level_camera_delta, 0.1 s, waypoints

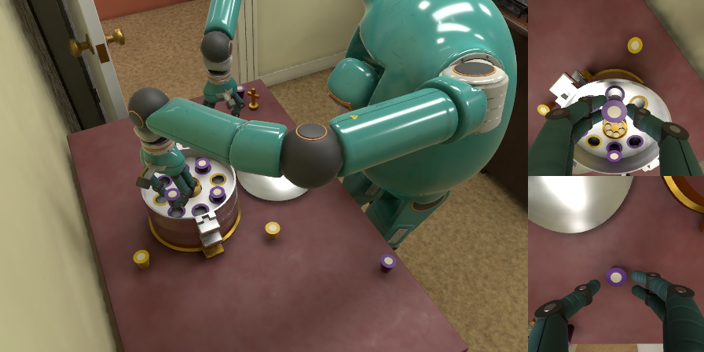R -113 817 907, 0 100 0, -88 0 -48, 43, tips 0 -30 145, 12 29 147, -12 30 147. L -196 726 581, 0 100 0, -93 0 38, 25, tips 0 21 145, 12 -21 146, -12 -21 147. Base. Camera 1680, 0 75 66, 100 0 0

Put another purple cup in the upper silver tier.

R500513500500500500499t500500500i500500500m500499500 L500520500499501500486t500497499i500502499m500503499 B500500500
